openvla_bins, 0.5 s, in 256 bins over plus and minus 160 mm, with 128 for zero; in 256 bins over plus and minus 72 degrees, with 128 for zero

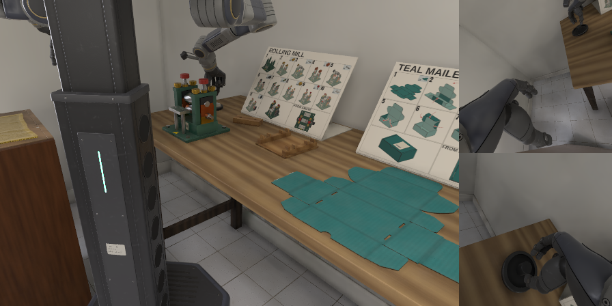R -75 -264 1429, 0 91 41, 36 -38 85, 38, tips 15 20 125, 24 73 125, 6 73 126, -10 40 66, -22 39 59. L -586 -335 1156, -1 91 41, -44 36 -82, 84, tips 15 3 124, 24 -96 126, 7 -96 125, -10 -40 66, -22 -40 59. Base. Camera 411, 0 -91 -41

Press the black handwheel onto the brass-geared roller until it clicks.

128 131 130 128 128 127 102 128 128 128 128 128 128 128 128 128 128 128 128 128 128 128 128 128 128 128 128 128 221 128 128 128 128 128 128 128 128 128 128 128 128 128 128 128 128 128 128
